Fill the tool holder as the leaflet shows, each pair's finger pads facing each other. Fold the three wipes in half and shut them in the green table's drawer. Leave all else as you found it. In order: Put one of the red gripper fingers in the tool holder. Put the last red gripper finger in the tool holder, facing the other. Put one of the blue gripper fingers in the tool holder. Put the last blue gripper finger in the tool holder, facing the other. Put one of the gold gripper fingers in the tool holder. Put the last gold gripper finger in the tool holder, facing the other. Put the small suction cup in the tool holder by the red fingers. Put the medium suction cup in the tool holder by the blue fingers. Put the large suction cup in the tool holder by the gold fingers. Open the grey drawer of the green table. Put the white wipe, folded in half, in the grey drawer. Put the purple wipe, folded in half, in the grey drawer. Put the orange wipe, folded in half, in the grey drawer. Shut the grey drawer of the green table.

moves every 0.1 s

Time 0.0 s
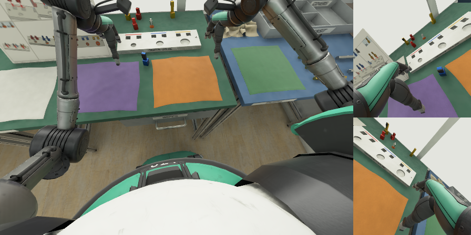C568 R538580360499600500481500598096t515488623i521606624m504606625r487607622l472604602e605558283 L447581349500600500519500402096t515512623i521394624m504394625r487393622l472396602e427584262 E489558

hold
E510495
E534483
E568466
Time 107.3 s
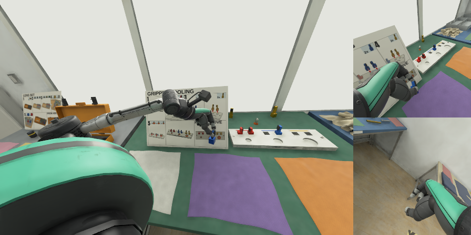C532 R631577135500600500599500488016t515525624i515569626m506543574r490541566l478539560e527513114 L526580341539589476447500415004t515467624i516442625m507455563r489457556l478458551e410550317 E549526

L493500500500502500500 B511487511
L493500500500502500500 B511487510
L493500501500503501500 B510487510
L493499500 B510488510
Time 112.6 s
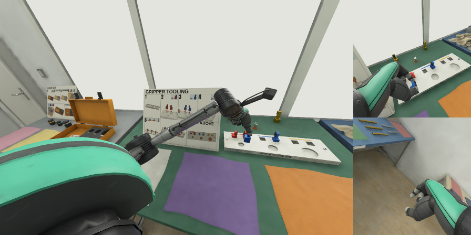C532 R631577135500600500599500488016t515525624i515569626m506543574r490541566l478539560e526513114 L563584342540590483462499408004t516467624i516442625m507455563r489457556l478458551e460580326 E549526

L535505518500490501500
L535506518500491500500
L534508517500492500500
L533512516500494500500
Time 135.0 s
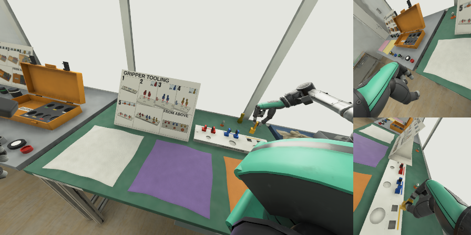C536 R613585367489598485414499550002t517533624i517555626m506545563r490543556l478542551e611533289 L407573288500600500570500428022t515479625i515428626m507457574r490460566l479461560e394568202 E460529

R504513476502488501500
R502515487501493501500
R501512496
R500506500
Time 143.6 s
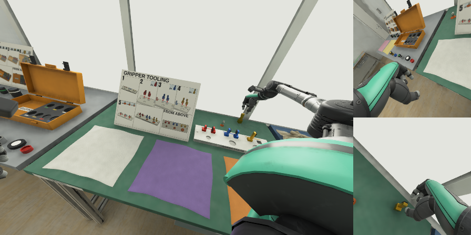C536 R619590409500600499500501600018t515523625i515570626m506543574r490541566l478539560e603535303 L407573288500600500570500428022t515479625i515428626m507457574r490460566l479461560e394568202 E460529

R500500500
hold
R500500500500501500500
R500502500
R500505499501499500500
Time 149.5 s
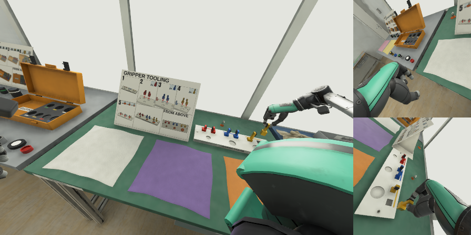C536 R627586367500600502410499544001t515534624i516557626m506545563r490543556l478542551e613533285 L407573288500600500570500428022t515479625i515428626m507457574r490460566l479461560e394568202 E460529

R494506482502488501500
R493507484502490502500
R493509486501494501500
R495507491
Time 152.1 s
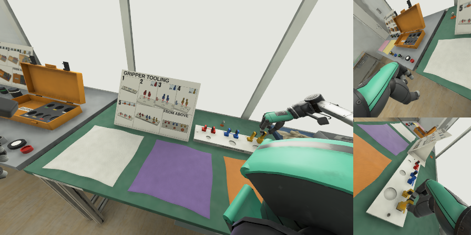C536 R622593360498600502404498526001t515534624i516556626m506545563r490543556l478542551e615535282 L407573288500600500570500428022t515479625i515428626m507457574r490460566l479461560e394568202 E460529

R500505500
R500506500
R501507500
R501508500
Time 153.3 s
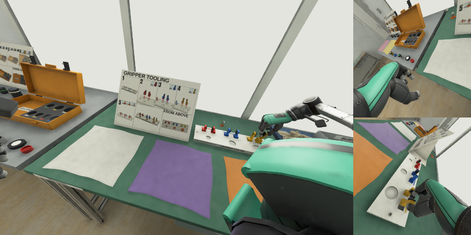C536 R622596360498600502404498526000t516535624i519555625m506545563r490543556l478542551e614536282 L407573288500600500570500428022t515479625i515428626m507457574r490460566l479461560e394568202 E460529

R501494500
R501492500
R501491500
R501491499
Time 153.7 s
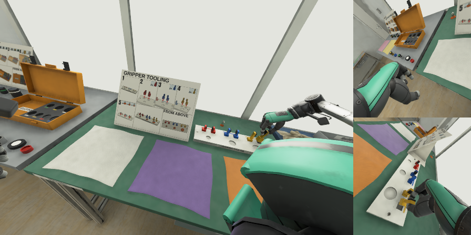C536 R622593360498600502404498526000t516535624i519555625m506545563r490543556l478542551e614535282 L407573288500600500570500428022t515479625i515428626m507457574r490460566l479461560e394568202 E460529

R501493499
R501495500
R500497500t504517494i500484493m500501499
hold
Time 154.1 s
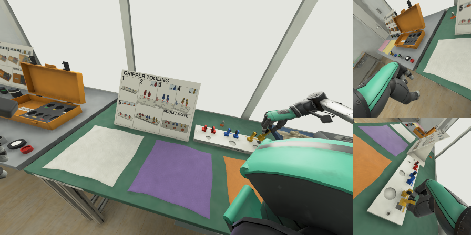C536 R623591360498600502404498526000t516535624i519555625m506545563r490543556l478542551e615534281 L407573288500600500570500428022t515479625i515428626m507457574r490460566l479461560e394568202 E460529

hold
hold
R500500500500499498500
R500500500500499497500
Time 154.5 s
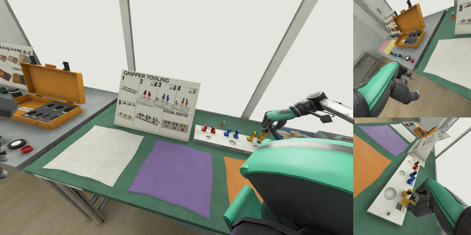C536 R623591360500600502403499526000t517535624i516555625m506546562r490543556l478542551e614534281 L407573288500600500570500428022t515479625i515428626m507457574r490460566l479461560e394568202 E460529

R499500500499500496500
R499500500499500494500
R499501500499500493500
R499501500499500493500
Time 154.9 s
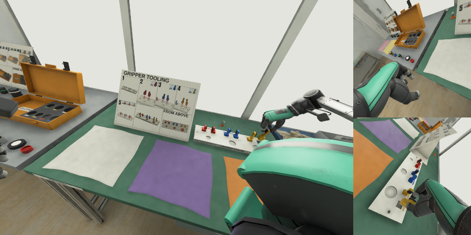C536 R623591360508600500404507526000t517535624i516555625m506546562r490543556l478542551e615533280 L407573288500600500570500428022t515479625i515428626m507457574r490460566l479461560e394568202 E460529

R498501500499500494500
R498501500499500494500e499490498
R499501500499500494500
R499501500499500494500
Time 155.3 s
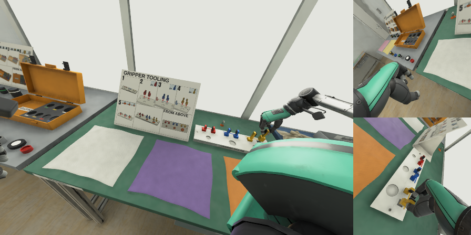C536 R622592360516599499405516526000t517535624i516555625m506546562r490543556l478542551e614529280 L407573288500600500570500428022t515479625i515428626m507457574r490460566l479461560e394568202 E460529

R499502500499500495500
R499503500499500496500t502518493i503485494
R499503500
R499503500
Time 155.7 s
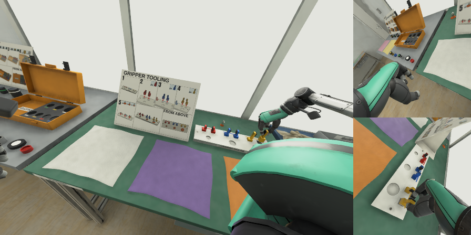C536 R622593360523597497406523525000t517535624i518555625m506546562r490543556l478542551e614528280 L407573288500600500570500428022t515479625i515428626m507457574r490460566l479461560e394568202 E460529

Rt501517494i501484494
hold
hold
hold
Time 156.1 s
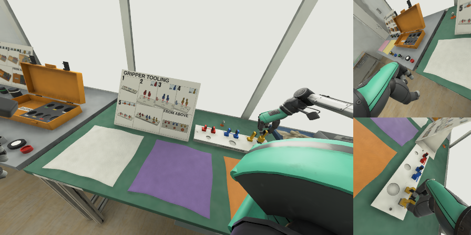C536 R622594360523597497406523525000t516535624i516555626m506546562r490543556l478542551e614528280 L407573288500600500570500428022t515479625i515428626m507457574r490460566l479461560e394568202 E460529

R501500499500499500500
hold
R500501500500498500500
R500502500499497500500
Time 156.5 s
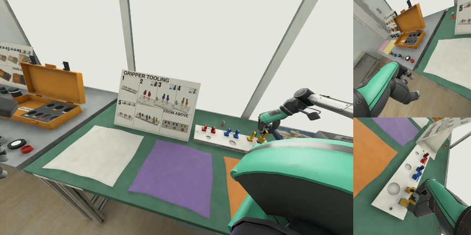C536 R622594360523597498406523524000t516535624i516555626m506546562r490543556l478542551e614528280 L407573288500600500570500428022t515479625i515428626m507457574r490460566l479461560e394568202 E460529

R500503499499497501500
R501502499499497501500
R500501500
R500501500500498500500
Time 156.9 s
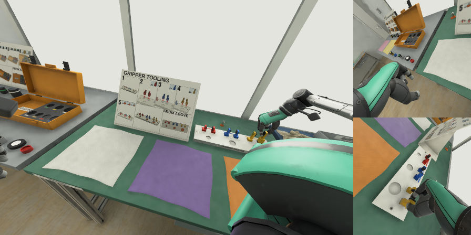C536 R622595360522598497404522519000t516535624i516555626m506546562r490543556l478542551e614529281 L407573288500600500570500428022t515479625i515428626m507457574r490460566l479461560e394568202 E460529

hold
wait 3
R500500500
hold
R499501499
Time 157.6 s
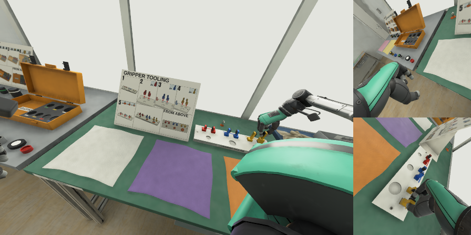C536 R622596360522598498404522518000t516535624i516555626m506546562r490543556l478542551e614529282 L407573288500600500570500428022t515479625i515428626m507457574r490460566l479461560e394568202 E460529

R499501499
R500501500
R500501500
R500501500
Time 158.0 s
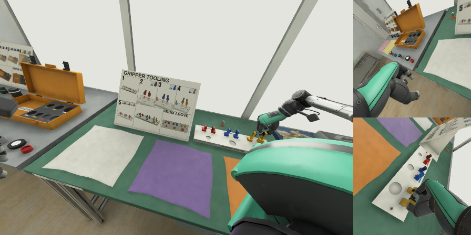C536 R622596360522598498404522518000t516535624i516555626m506546562r490543556l478542551e614530282 L407573288500600500570500428022t515479625i515428626m507457574r490460566l479461560e394568202 E460529

hold
hold
hold
R500501500
hold
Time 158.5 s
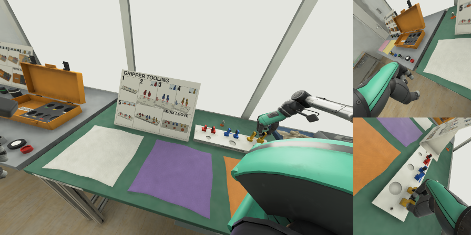C536 R622597360522598498404522518000t516535624i516555626m506546562r490543556l478542551e614530282 L407573288500600500570500428022t515479625i515428626m507457574r490460566l479461560e394568202 E460529

R500501499
R500502499
R500502500
R500502500
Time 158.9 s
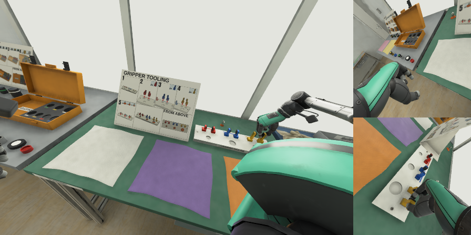C536 R622598360522598498404522518000t516535624i516555626m506546562r490543556l478542551e614530282 L407573288500600500570500428022t515479625i515428626m507457574r490460566l479461560e394568202 E460529

R500502500
R500503500t501517494i503484493
hold
R500501500
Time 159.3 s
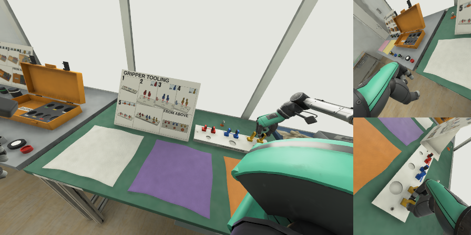C536 R622599360522598498404522518000t516535624i516555625m506546562r490543556l478542551e614530282 L407573288500600500570500428022t515479625i515428626m507457574r490460566l479461560e394568202 E460529

hold
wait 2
Rt500509497i501492497
Rt500501500i500499500
Rt500499500i500501500
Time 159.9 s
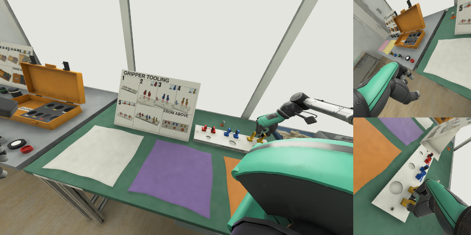C536 R622599360522598498404522518002t515534625i516556626m506546562r490543556l478542551e614530282 L407573288500600500570500428022t515479625i515428626m507457574r490460566l479461560e394568202 E460529

Rt500498500i500501500
Rt500498500i500502500
Rt501498500i500502500
Rt500494500i499509500m500498503r500499504l500499503
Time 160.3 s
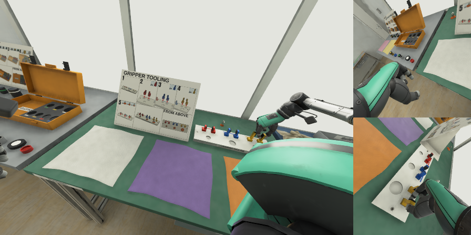C536 R622599360522598498404522518005t515532625i516558626m506546562r490543556l478542551e614530282 L407573288500600500570500428022t515479625i515428626m507457574r490460566l479461560e394568202 E460529

Rt500495500m500499503
Rt499498500i499506500m500500506r500498507l501498506
Rm500500504r500499504l501499503
Rm500498505
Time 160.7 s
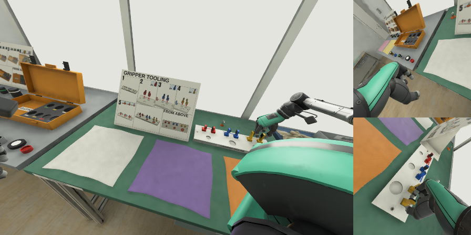C536 R622599360522598498404522518011t515528625i515566626m507544568r490541562l478540556e614530282 L407573288500600500570500428022t515479625i515428626m507457574r490460566l479461560e394568202 E460529

Rm500498504r500500502l500500502
Rm500500505r500499503
Rr500500502
Rm500500502r500500502l501500502
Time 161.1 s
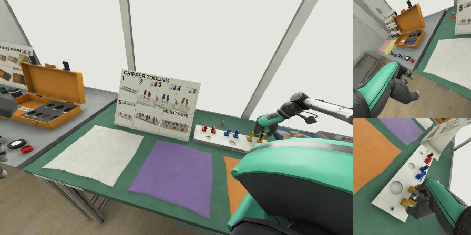C536 R622599360522598498404522518011t515529625i515565626m507543574r490540565l479539559e614530282 L407573288500600500570500428022t515479625i515428626m507457574r490460566l479461560e394568202 E460529

Rm500500501
hold
R500498499
R500495499
R500490500
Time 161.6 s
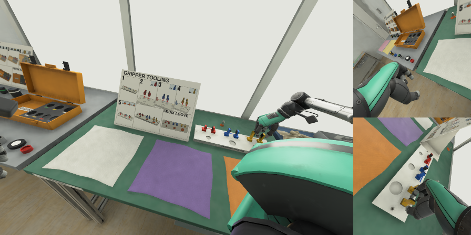C536 R622598359522598498404522518011t515529625i515565626m507543574r490540566l479539559e614530282 L407573288500600500570500428022t515479625i515428626m507457574r490460566l479461560e394568202 E460529

R500485500
R500483500
R500483500
R500484500
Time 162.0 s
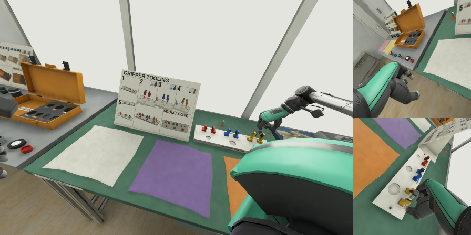C536 R622591360522598498404522518011t515529625i515565626m507543574r490540566l479539559e614528281 L407573288500600500570500428022t515479625i515428626m507457574r490460566l479461560e394568202 E460529

R501487500
R500492500
R500497500
hold
hold
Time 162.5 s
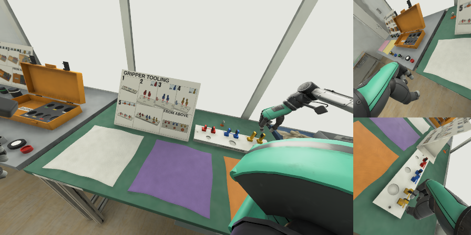C536 R622588360522598498404522518011t515529625i515565626m507543574r490540566l479539559e614528281 L407573288500600500570500428022t515479625i515428626m507457574r490460566l479461560e394568202 E460529

hold
R497498505500502503500t500495500i500505500
R494496511501504506500t500493500i500507500
R489494518502506509500
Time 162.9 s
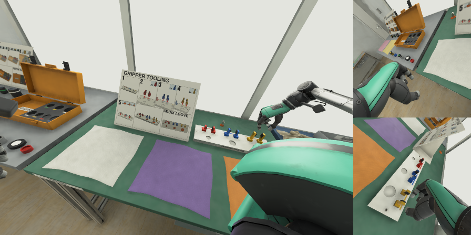C536 R620587363516599498404516522018t515524625i515571626m507543574r490540566l479539559e614529283 L407573288500600500570500428022t515479625i515428626m507457574r490460566l479461560e394568202 E460529

R487493523502507510500
R485493525502508511500
R483495525502509510500
R477502525502509506500
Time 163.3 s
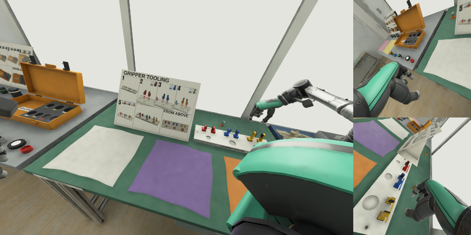C536 R613585373501600499406501534021t515522625i515572626m507543574r490540566l479539559e611532290 L407573288500600500570500428022t515479625i515428626m507457574r490460566l479461560e394568202 E460529

R470509526501509502500
R467512526501509500500
R467512526501509500500
R467512525501509500500
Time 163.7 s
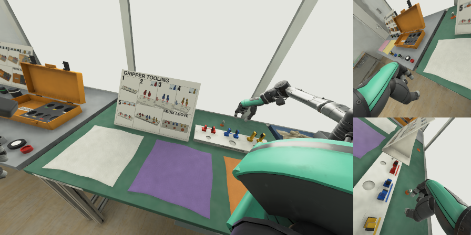C536 R599590385500600499412500547021t515522625i515572626m507543574r490540566l479539559e609534295 L407573288500600500570500428022t515479625i515428626m507457574r490460566l479461560e394568202 E460529

R468513525501509500500
R469514524501509500500
R471516522501508500500
R480518513
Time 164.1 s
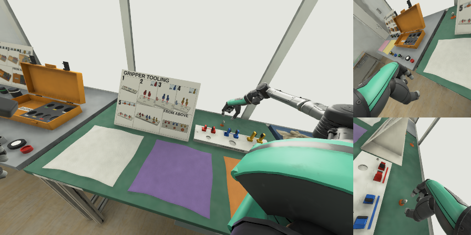C536 R586596394499600500418500557021t515522625i515572626m507543574r490540566l479539559e605536301 L407573288500600500570500428022t515479625i515428626m507457574r490460566l479461560e394568202 E460529

R489518505
R497511500
R499503499500501500500
hold
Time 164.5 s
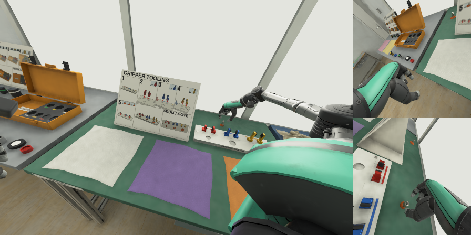C536 R584600395499600500418500558021t515522625i515572626m507543574r490540566l479539559e604537302 L407573288500600500570500428022t515479625i515428626m507457574r490460566l479461560e394568202 E460529

R500500500
hold
R501502501
R501505501
R500508501501500499500
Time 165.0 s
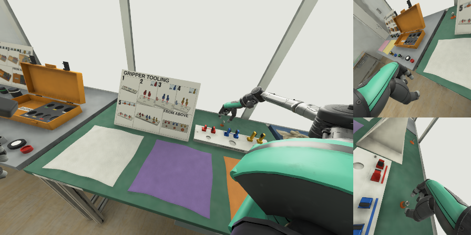C536 R584601395499600500418500558021t515522625i515572626m507543574r490540566l479539559e604537303 L407573288500600500570500428022t515479625i515428626m507457574r490460566l479461560e394568202 E460529

R500511502
R500512501
R500512500
R501509500
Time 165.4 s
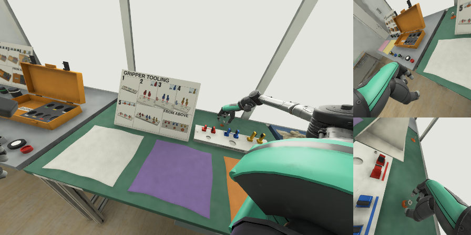C536 R584606396500600500418500558021t515522625i515572626m507543574r490540566l479539559e603538304 L407573288500600500570500428022t515479625i515428626m507457574r490460566l479461560e394568202 E460529

R501506500
R500503500
hold
hold
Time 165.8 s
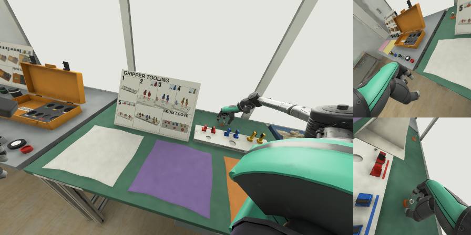C536 R584608396500600500418500558021t515522625i515572626m507543574r490540566l479539559e602538304 L407573288500600500570500428022t515479625i515428626m507457574r490460566l479461560e394568202 E460529

R500500499
hold
Rt500504500i500496500
Rt500506500i500494500
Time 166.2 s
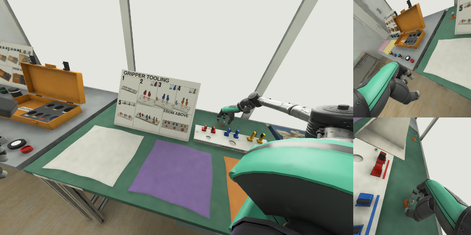C536 R584608396500600500418500558018t515523625i515571626m507543574r490540566l479539559e603538304 L407573288500600500570500428022t515479625i515428626m507457574r490460566l479461560e394568202 E460529

Rt500506500i500494500
Rt500505500i500494500
Rt500505500i500494500
Rt500505500i500494500
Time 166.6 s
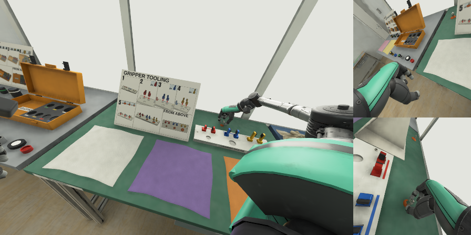C536 R584608396500600500418500558009t515529625i515564626m507543574r490540566l479539559e603538304 L407573288500600500570500428022t515479625i515428626m507457574r490460566l479461560e394568202 E460529

Rt500505500i500493500
Rt500505500i501493500
Rt500501499i500496499
Rt501507498i502492497m500500499r500500499
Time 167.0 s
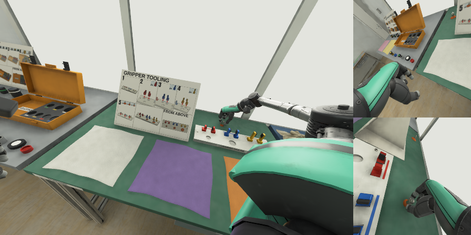C536 R584608396500600500418500558004t515531625i516559626m507543574r490540566l479539559e603538304 L407573288500600500570500428022t515479625i515428626m507457574r490460566l479461560e394568202 E460529

Rt501514495i502487494m500500497r500500497l500500497
Rt502519493i503483493
Rm500500497r500500497
Ri503484494m500500497r500500497l501501498
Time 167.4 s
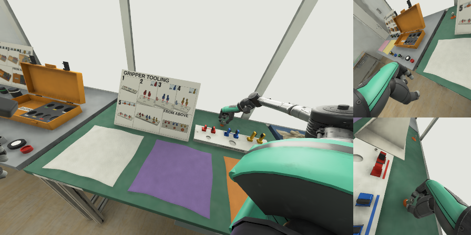C536 R584608396500600500418500558002t515534624i516558625m507543571r490540563l479540556e603538304 L407573288500600500570500428022t515479625i515428626m507457574r490460566l479461560e394568202 E460529

Rt501514495i502486495m500500497l501501498
Rt501509498i501491497m500500497r500500497l501501498
Rt501507499i501493498m500500497r500501497l500500498
Rm500500497l500500498
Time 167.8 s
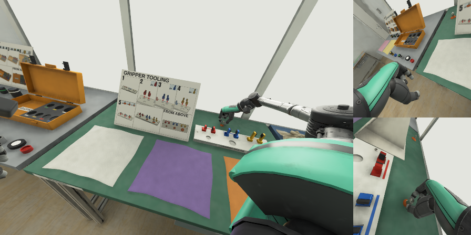C536 R584608396500600500418500558003t515533624i516558625m507544567r490540560l479541554e603538304 L407573288500600500570500428022t515479625i515428626m507457574r490460566l479461560e394568202 E460529

Rt501508498m500500497r500501498l500500498
R500498500r500501498l500501498
R500492500
R500485500m500501499r500501499
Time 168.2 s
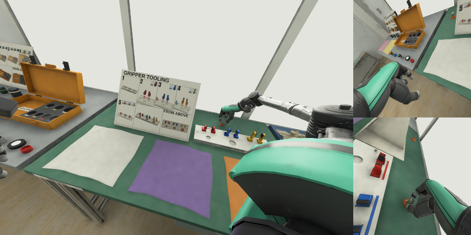C536 R584606396500600500418500558003t515533624i516559626m507544565r490542557l478541552e603538304 L407573288500600500570500428022t515479625i515428626m507457574r490460566l479461560e394568202 E460529

R499476498
R497470496
R494467493
R492469490
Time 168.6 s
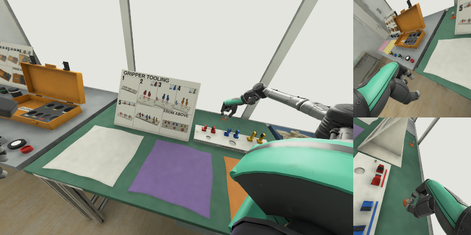C536 R583594394501600501418500558004t515533624i516559626m507545564r490542557l478541551e605535300 L407573288500600500570500428022t515479625i515428626m507457574r490460566l479461560e394568202 E460529

R488476485499501500500
R485483481499502501500
R482491478500503501500t501509497i501491497
R479497475500504501500t502511497i502490497m500500499r500501499
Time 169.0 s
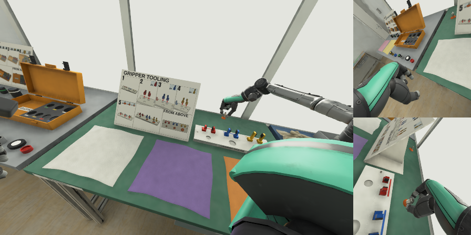C536 R576588385500600500421500561003t515533624i516559626m507545564r490542557l478541551e610531292 L407573288500600500570500428022t515479625i515428626m507457574r490460566l479461560e394568202 E460529

R478499473500505500500t502512496i502488496
R478499473500505500500t502514496i503486495e508492479
R478499474500504501500t501515495i502485494
R479499474499504501500t502517494i503483493
